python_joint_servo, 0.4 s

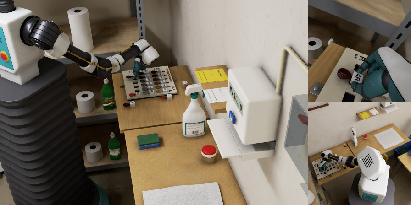R joints 36 9 55 49 -78 -45, 556 -178 864, -20 29 -94, 74 68 5, 8, tips 15 31 124, 15 62 125, 7 45 63, -10 43 56, -22 42 51. Torso joints 454. Base. Camera -986 -1447 2092, 65 49 -58, 57 -82 -5
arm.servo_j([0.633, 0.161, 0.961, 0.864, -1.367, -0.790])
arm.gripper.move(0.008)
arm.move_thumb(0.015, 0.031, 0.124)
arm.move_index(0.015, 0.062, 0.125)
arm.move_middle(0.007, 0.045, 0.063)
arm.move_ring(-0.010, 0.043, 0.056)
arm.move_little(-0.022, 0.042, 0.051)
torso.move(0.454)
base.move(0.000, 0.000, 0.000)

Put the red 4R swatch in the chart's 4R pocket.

arm.servo_j([0.620, 0.161, 0.966, 0.870, -1.342, -0.793])
arm.gripper.move(0.000)
arm.move_thumb(0.016, 0.046, 0.120)
arm.move_index(0.017, 0.048, 0.120)
